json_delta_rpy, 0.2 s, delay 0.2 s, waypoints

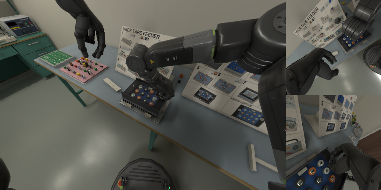R 448 -62 92, 0 0 -100, -10 -99 0, 18, tips 15 31 124, 24 63 126, 6 65 125, -10 40 65, -21 39 59. L 442 200 302, -36 23 -91, -82 40 42, 23, tips 15 -28 124, 23 -66 125, 7 -66 126, -10 -41 66, -21 -40 59. Base. Head 4 42. Camera 148 7 455, 64 5 -77, 7 -100 -1

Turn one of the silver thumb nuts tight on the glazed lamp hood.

{"right": {"position": {"x": -0.3, "y": 0.2, "z": 0.3}, "rotation": {"roll": -0.3, "pitch": -0.2, "yaw": -0.7}, "grip": 0.01, "thumb": {"thumb_x": 3.8, "thumb_y": 32.0, "thumb_z": -14.5}, "index": {"index_x": -3.0, "index_y": -19.3, "index_z": -7.0}, "middle": {"middle_x": -0.6, "middle_y": -17.4, "middle_z": -7.7}, "ring": {"ring_x": 0.0, "ring_y": 0.0, "ring_z": -3.0}, "little": {"little_x": 1.2, "little_y": 0.0, "little_z": -2.3}}, "left": {"position": {"x": -0.3, "y": -0.2, "z": 0.2}, "rotation": {"roll": 0.2, "pitch": 0.1, "yaw": -0.1}, "thumb": {"thumb_x": 0.2, "thumb_y": -0.1, "thumb_z": 0.0}, "middle": {"middle_x": 0.1, "middle_y": 0.3, "middle_z": -0.7}, "little": {"little_x": 0.2, "little_y": 0.0, "little_z": 0.1}}, "base": {"forward": -0.3, "left": -0.6, "turn_left": 0.0}}
